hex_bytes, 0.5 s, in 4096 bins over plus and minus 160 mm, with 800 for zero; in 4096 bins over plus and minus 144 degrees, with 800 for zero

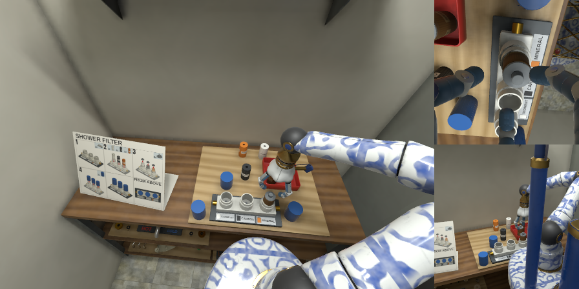R 214 631 373, 0 100 1, -49 1 -87, 54, tips 0 -35 147, 30 17 147, -30 18 147. Base. Head 5 47. Camera 821, 0 73 68, 100 0 0

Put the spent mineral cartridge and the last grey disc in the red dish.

80D8AC7FA80180080A9ED800800800800800800800800800800800800800800
